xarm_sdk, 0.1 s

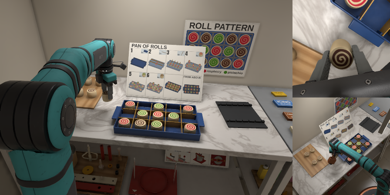R 676 21 101, 0 1 -100, -74 -67 -1, 42. Base. Camera -149 -205 599, 85 4 -52, 6 -100 2
arm.set_servo_cartesian([676.3, 21.1, 101.2, -179.5, 0.3, -47.7])
arm.set_gripper_position(328)
base.move(0.0, 0.0, 0.0)

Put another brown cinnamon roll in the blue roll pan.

arm.set_servo_cartesian([648.3, -36.1, 101.7, -179.9, 0.1, -47.8])
arm.set_gripper_position(313)
base.move(0.0, -0.1, 0.0)
